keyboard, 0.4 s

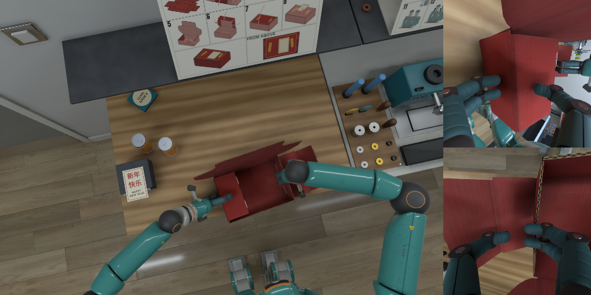R 257 1119 107, 17 98 7, -92 19 -34, 20, tips 0 -19 130, 12 19 131, -12 18 131. L 2 1111 23, 69 64 33, 65 -75 12, 49, tips 0 33 131, 12 -33 132, -12 -33 132. Base. Camera 1193, 0 98 18, 100 0 0

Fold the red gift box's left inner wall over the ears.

R> z4 L> d5 f17 w6 i1 q3 j15
